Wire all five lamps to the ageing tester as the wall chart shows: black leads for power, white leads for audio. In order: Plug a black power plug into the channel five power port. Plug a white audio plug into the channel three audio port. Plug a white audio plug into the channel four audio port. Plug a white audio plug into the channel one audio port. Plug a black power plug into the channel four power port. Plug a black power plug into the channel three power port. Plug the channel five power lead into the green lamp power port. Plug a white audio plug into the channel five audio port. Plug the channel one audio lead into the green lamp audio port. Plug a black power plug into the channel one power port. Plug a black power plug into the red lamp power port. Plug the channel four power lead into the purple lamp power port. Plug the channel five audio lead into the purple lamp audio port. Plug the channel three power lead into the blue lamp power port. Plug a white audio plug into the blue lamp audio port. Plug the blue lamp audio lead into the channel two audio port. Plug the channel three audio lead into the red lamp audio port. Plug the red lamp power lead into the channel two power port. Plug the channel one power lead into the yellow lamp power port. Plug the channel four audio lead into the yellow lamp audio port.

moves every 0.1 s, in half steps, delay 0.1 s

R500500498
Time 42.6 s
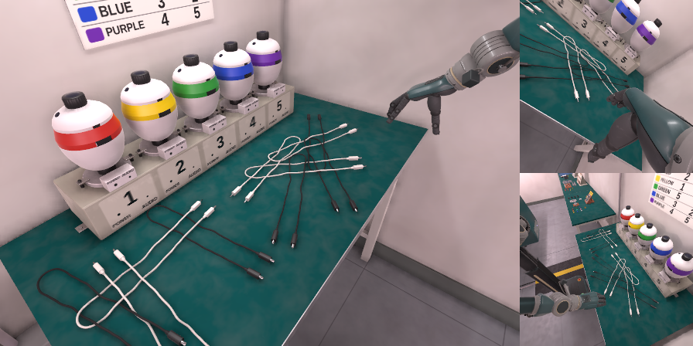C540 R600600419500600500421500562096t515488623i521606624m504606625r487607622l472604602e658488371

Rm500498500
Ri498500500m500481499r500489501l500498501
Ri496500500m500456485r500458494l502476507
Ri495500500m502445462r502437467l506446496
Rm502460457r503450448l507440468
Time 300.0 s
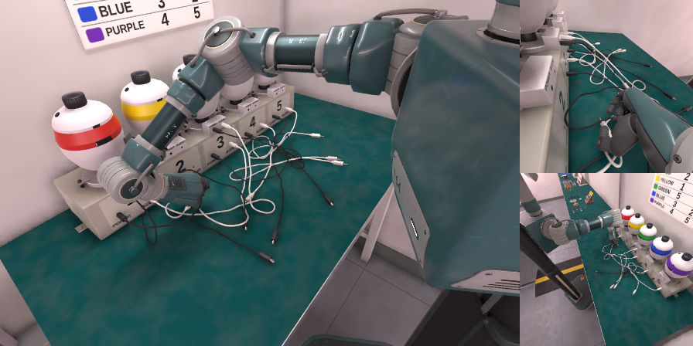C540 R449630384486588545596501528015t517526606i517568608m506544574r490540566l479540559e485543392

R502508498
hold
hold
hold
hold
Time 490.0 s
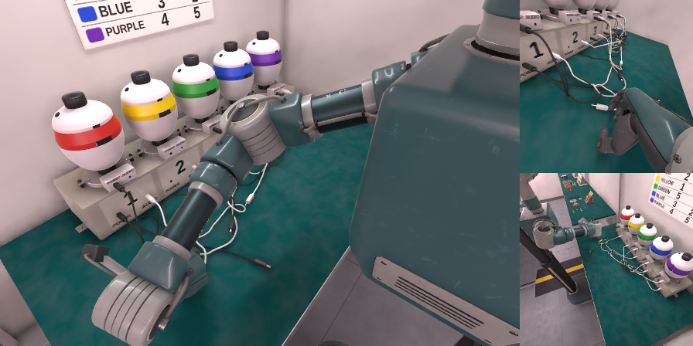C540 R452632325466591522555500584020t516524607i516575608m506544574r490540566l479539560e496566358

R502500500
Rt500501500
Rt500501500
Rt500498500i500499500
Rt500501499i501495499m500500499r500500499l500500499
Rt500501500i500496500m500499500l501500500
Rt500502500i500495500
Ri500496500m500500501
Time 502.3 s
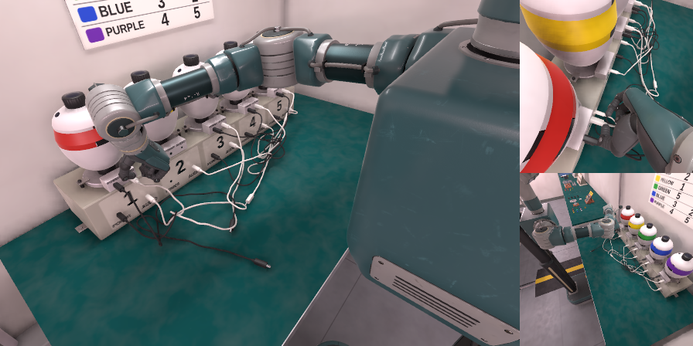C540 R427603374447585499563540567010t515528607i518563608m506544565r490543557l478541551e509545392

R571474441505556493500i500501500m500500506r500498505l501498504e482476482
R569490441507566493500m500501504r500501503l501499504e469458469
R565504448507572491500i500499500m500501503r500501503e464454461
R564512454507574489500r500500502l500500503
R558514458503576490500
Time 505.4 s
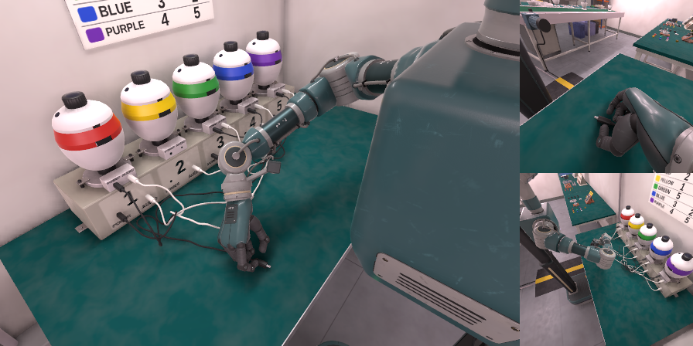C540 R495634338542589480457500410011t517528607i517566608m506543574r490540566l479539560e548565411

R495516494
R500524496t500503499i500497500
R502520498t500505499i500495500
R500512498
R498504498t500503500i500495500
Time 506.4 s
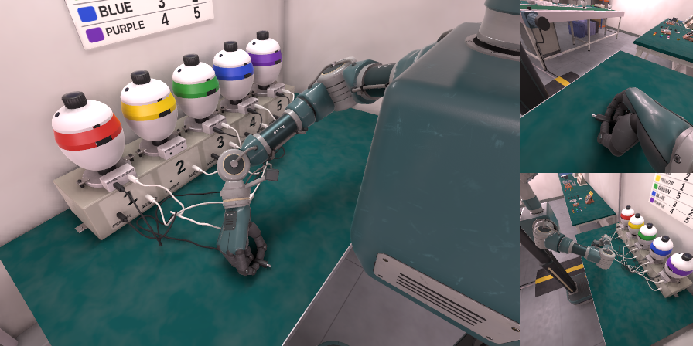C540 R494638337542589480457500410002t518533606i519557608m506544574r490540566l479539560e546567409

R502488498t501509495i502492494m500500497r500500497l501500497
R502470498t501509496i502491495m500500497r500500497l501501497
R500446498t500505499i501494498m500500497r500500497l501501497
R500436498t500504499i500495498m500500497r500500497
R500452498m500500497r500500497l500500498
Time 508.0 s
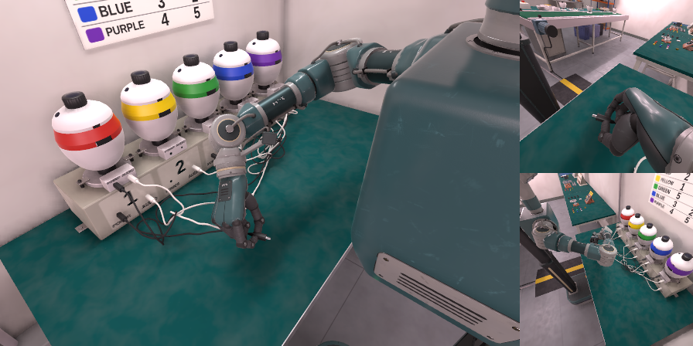C540 R493617341543589485466501406001t518535606i518557608m506545563r490543556l478542551e547558413

R450492547504428498500t502517490i503483489
R450502543504422500500t502520488i502481487
R454506541504420502500t503522486i504480485
R457508538506420501500t503523485i505478483
R459508536506420501500t503523484
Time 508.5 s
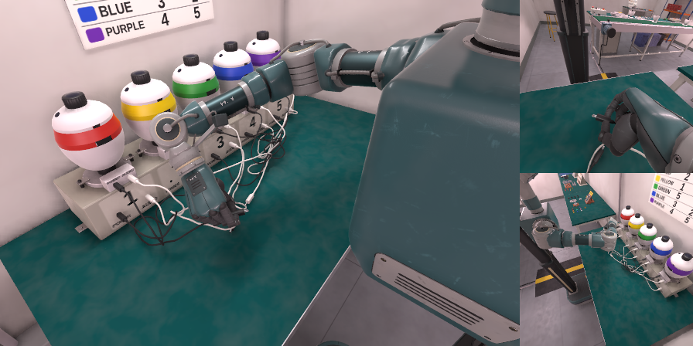C540 R482616354543589515527503404000t518535606i519556608m506545563r490543556l478542551e524554402

R461508534504420502500
R461508534504420504500
R463510534504420504500e447466451
R463510534504420504500e452460454
R463510536504420504500
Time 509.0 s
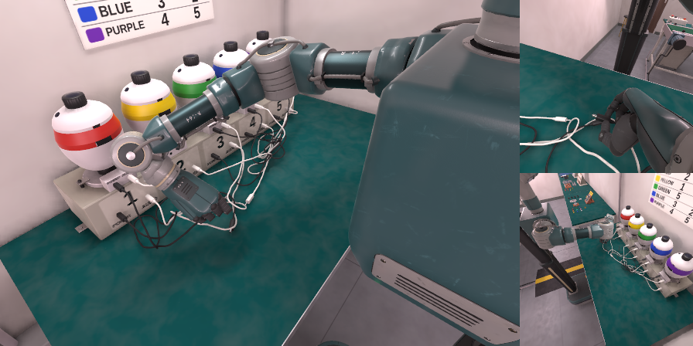C540 R471619364521589541581507442000t518536606i518557608m506545563r490543556l478542551e508550389

R465510537502422504500
R466510539500422504500
R466512539501422506500
R462514542501422506500
R460516544498424504500
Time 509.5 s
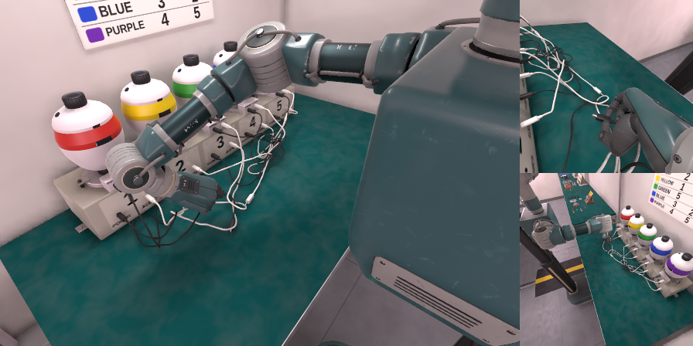C540 R461621374487588545599512506000t518536606i518557608m506545563r490543556l478542551e503543384

R458520546498426504500e516492521
R458524544498430504500
R460528540498440504500e518510522
R461528536498452502500e518524520
R465522531498470502500t504524484i506476482e520534518
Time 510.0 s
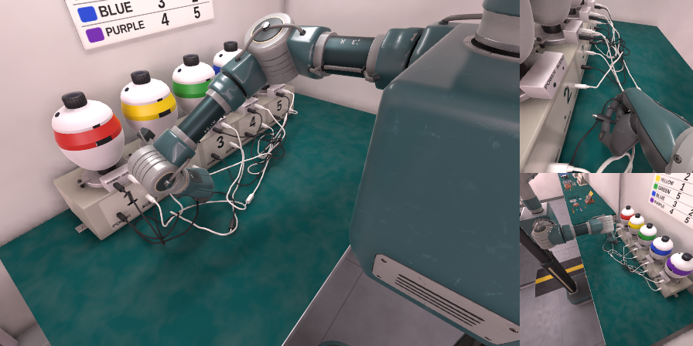C540 R449627384462588529579515559000t518536606i518557609m506545563r490543556l478542551e507541389

R470510525500484502500e507526505
R483504514
Rt503523485i505478483
Rt502519488i504481486m500501499r499501499l500501499
Rt501515492i503485490m500501498r499501498
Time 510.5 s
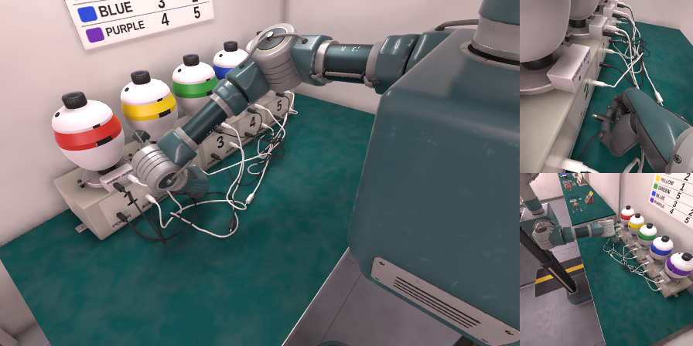C540 R444630389459588524572515567000t518536606i519556609m506545563r490543556l478542551e509546391

Rt501512494i502487492m500501499
Ri502487492r500499500
Rm500500501r500500501l500499500
hold
hold
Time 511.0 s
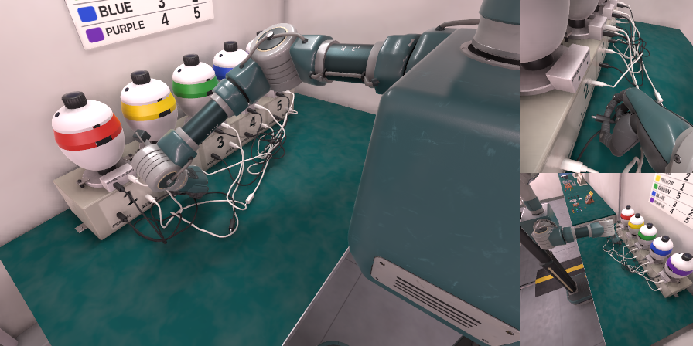C540 R444630389459588524572516567001t517535606i520556609m506546562r490543555l478542550e509546391

R488496505496508496500
R477492512493514493500
R475492514493512493500
R485498507t503514492i502486491l501500501
R490498505t503513493i501487492
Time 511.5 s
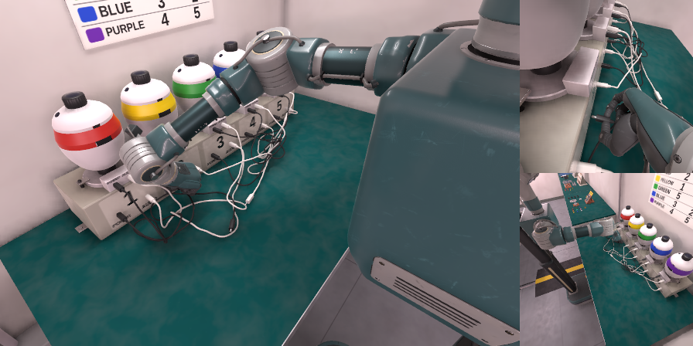C540 R440629391464590523577515561001t517535606i520556609m506546562r490544556l477542550e507547388

R492498505i502488492
hold
R496500502t503515492i502485491r500499500
Rt503518490i503483489
Rt504520488i504482487
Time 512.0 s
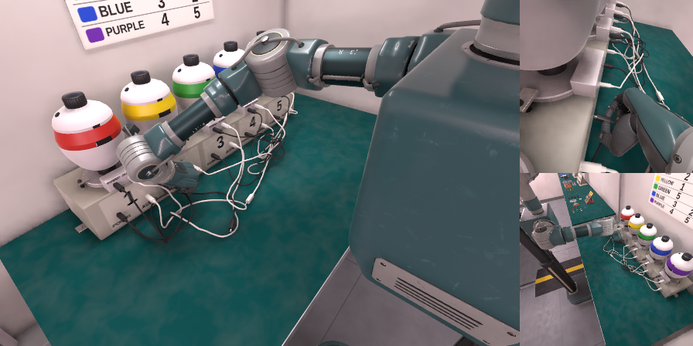C540 R439629392464590523577515562001t517535606i518556609m506546562r490543556l478542551e506547387

Rt504522486i505480485
R496498504t504525483i505476481
R491498509
R487498511
R487498513
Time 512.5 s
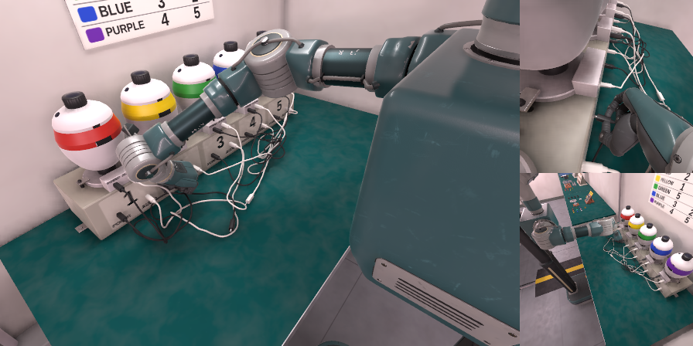C540 R438629392464590523577515562000t517536606i519557609m506546562r490543556l478542551e506547387

R487498513
R487498513
R487498513
hold
hold
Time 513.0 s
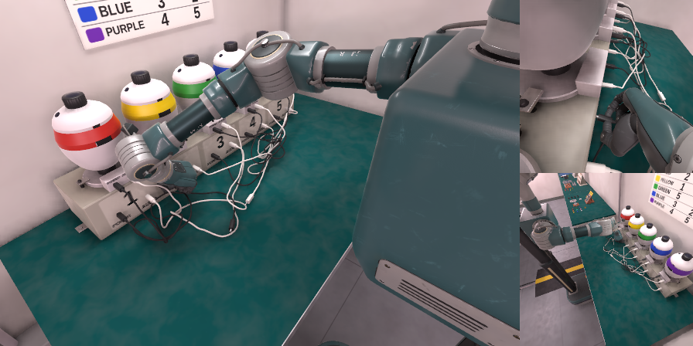C540 R438629393464591523577515561000t515537605i518557609m506546562r490543556l478542551e505548386

hold
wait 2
R491496515
R494494519
R494494521
hold
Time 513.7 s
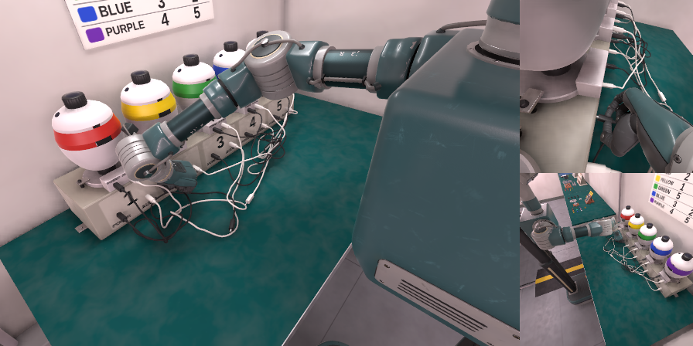C540 R438629393464590523577515562000t514536605i518557609m506546562r490543556l478542551e505548387

hold
R493496511
R491496513
hold
hold
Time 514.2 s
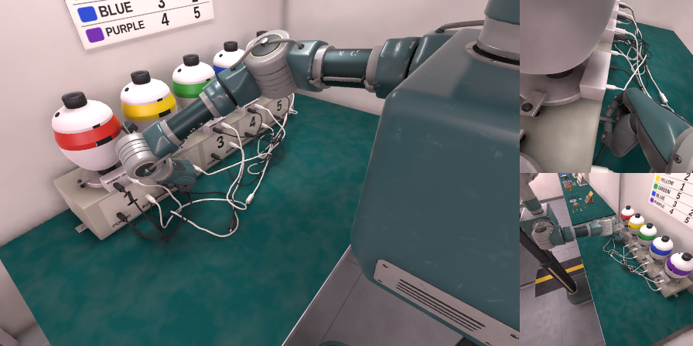C540 R437629394464591523577515562000t513537605i518557609m506546562r490543556l478542551e505548387

R501496506t506519489i504480486
R508496499t502507497i501492496
R508498497t500499500i500501500
Rt500499499
R504498498t500499499i500503500
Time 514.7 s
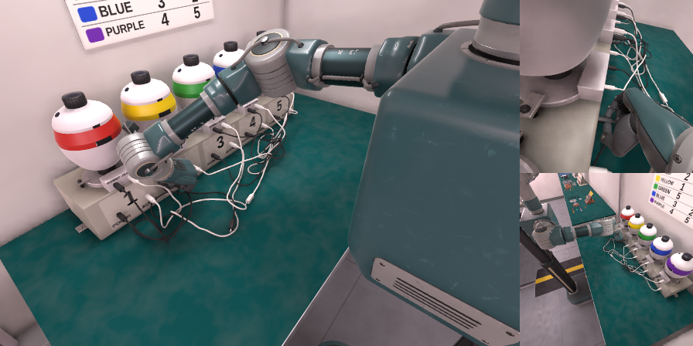C540 R438629394464590523577515562001t513535606i518557609m506546562r490543556l478542551e506547388

R506494497t500500499i500501500
R515476491t500497500i500503500
R526454481500496500500t501492500i499508499m500499505r500500503l500499501
R545446466502476500500t503492501i499507499m500498507r500500504l501498505
R558452456504454500500t503497501i499504499m500498507r500499503l500499504
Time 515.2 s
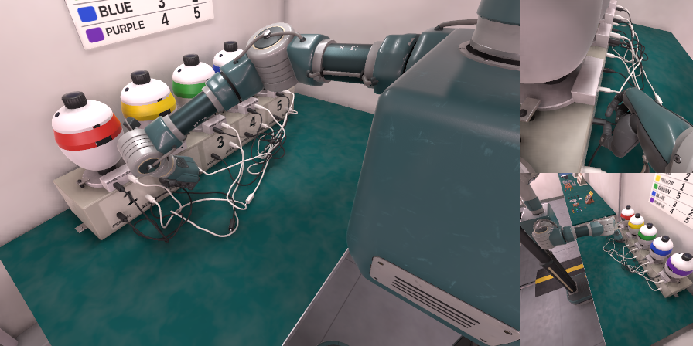C540 R440624393464590523577515562008t513531606i518562609m506545563r490543557l478541551e508544390

R547460469504438498500m500499507r500498506l501498504
R521464492504430498500t501502500l501498503
R490478519506428497500t501501500r500500503l501499503
R477490530506426499500m500500502r500500502
R497500514504426502500
